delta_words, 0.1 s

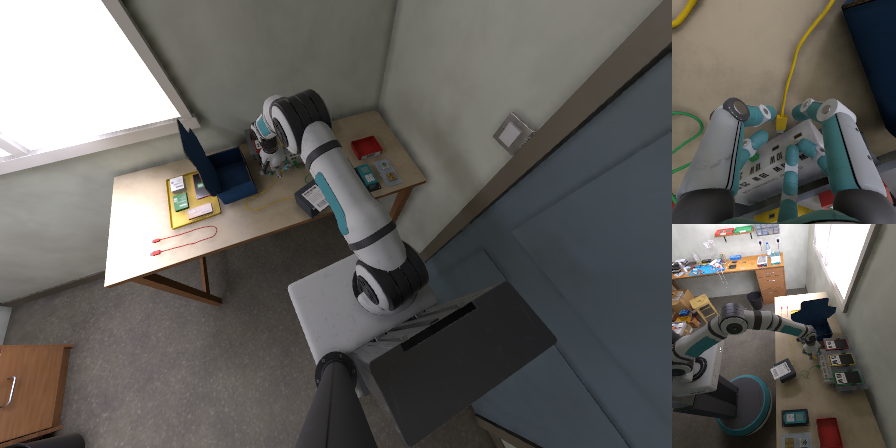R -266 793 698, -6 99 15, -35 -16 92, 48, tips 0 -29 146, 28 -9 146, 9 32 143, -9 32 143, -28 -9 146. Base. Camera 1692, 0 89 46, 100 0 0

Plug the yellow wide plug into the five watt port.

R right 3 up 7 near 8 tipnear 6 tipright 2 open 2t500499500i500500500m502499503r497500503l500500500 B500500500
